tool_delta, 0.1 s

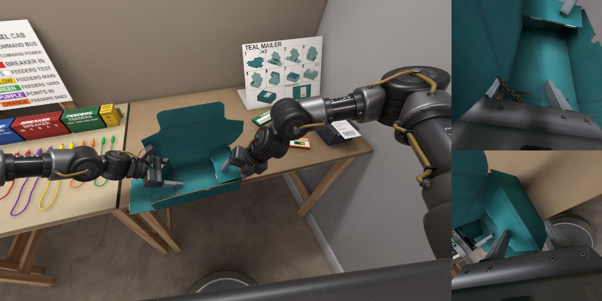R 31 549 359, -42 90 15, 90 43 -8, 73. L -179 594 378, 77 60 23, 25 5 -97, 78. Base. Camera 613, 0 77 64, 100 0 0

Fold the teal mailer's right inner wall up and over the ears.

R512496511504512484493 L492500505501498502499 B500500500
